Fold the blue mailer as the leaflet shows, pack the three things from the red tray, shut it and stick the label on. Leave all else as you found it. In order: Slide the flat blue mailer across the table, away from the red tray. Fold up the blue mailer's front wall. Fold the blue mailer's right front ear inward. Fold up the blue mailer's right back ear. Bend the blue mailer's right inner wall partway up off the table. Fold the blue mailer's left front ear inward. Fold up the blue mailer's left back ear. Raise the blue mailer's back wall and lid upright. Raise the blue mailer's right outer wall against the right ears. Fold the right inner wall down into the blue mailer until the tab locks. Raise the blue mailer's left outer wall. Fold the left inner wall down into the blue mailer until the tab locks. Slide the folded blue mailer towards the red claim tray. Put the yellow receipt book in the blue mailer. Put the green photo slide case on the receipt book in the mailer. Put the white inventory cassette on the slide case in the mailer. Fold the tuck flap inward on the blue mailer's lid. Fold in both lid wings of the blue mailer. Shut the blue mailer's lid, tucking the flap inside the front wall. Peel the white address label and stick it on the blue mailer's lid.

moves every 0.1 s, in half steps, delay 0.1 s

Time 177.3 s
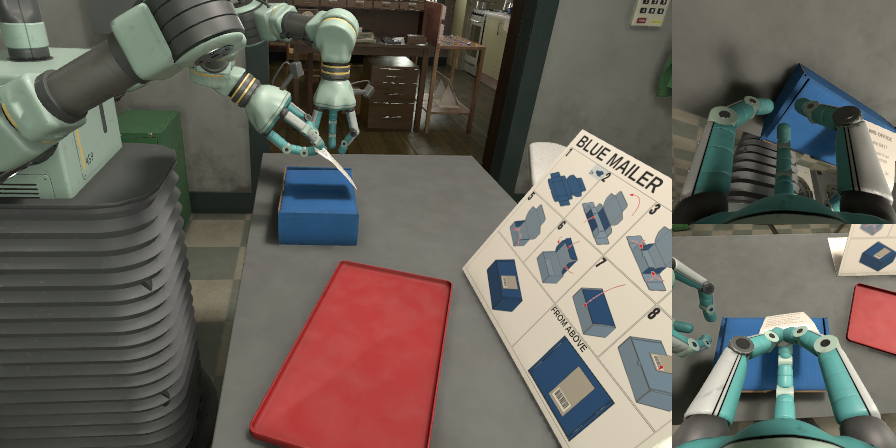C528 R492575471580560502472539412000t500493648i506502646m494506647e456514406 L501587507500600500588500452029t500523647i520489646m480488646e448528553

R499498496
hold
hold
hold
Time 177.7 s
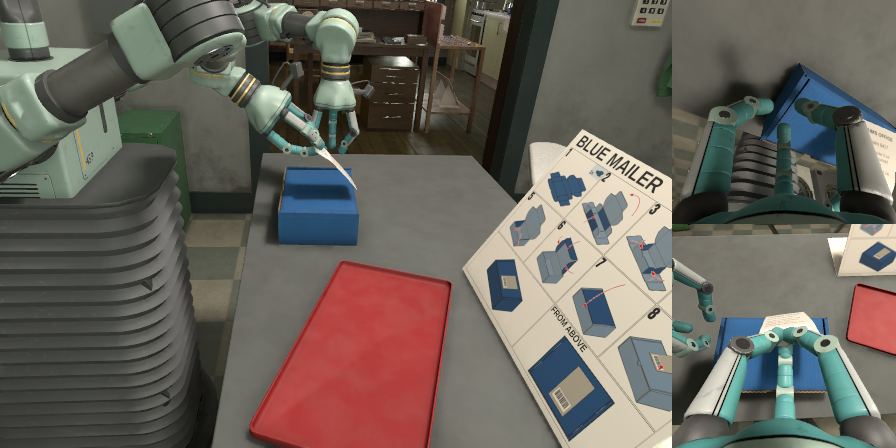C528 R493575471580560502472539412000t500493648i506502646m494506647e456514405 L501587507500600500588500452029t500523647i520489646m480488646e448528553

hold
R494514500507504499500
R490530501514510497500e509516514 L499498493
R482546502517510497500e507512524 L498502456
R473548502514508497500e500500534 L499504415
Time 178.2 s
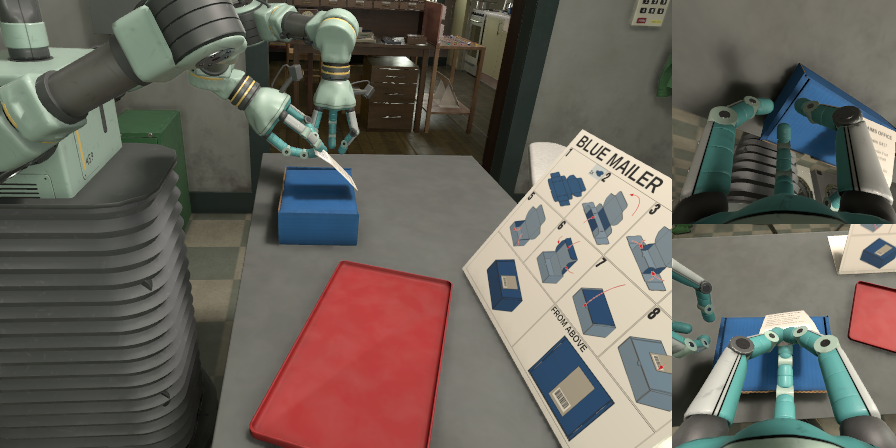C528 R492577471580560502471542414000t500493648i506502646m494506647e457515406 L501587507500600500588500452029t500523647i520489646m480488646e448528553

R466550500e500498540 L498508383
R463552497e503506540 L499508370
R467558496 L498510371
R472558497 L499516381
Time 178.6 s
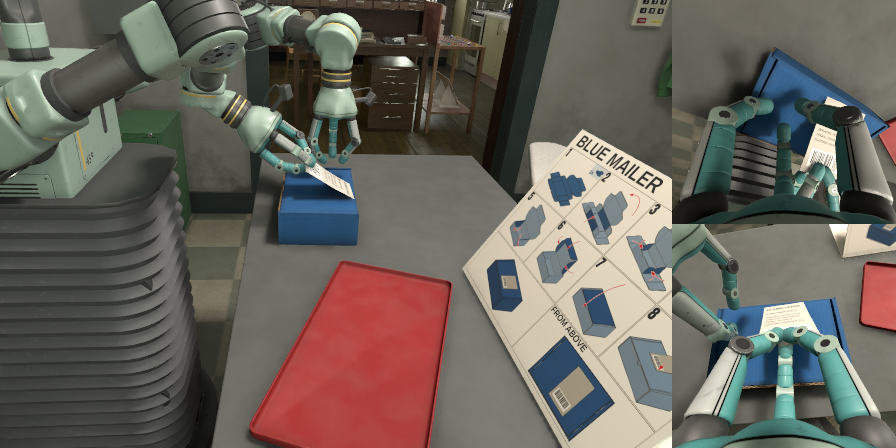C528 R488585471581559503469548418000t500493648i506502646m494506647e457514412 L501588492499600500588501452029t500523647i520489646m480488646e452529542

R482542499 L499524407
R490522499 L498534434
R494506500 L497542460
L497544477
